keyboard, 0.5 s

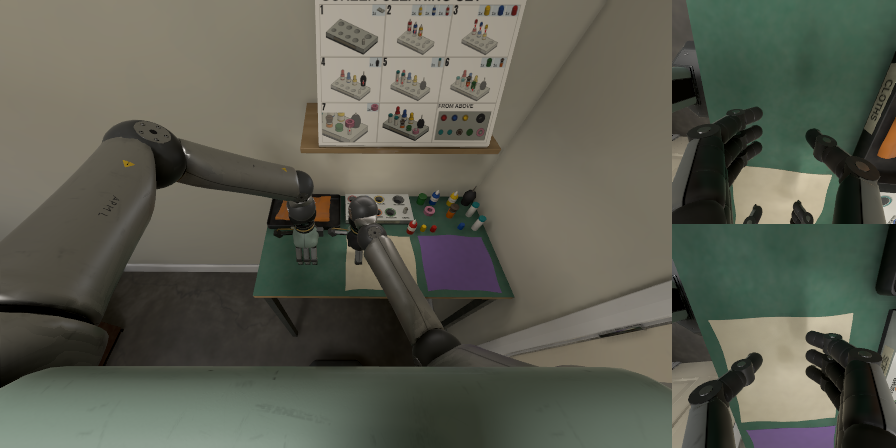R 72 719 394, 0 100 2, 1 -2 100, 49, tips 0 -34 145, 23 33 147, 0 33 147, -23 33 147. L -91 717 395, 0 100 -3, 1 3 100, 50, tips 0 35 145, 23 -33 147, 0 -33 147, -23 -33 147. Base. Head 0 54. Camera 786, 0 81 58, 100 0 0

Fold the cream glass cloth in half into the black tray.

R> d1 L> d1 B -1 -132 -0.2
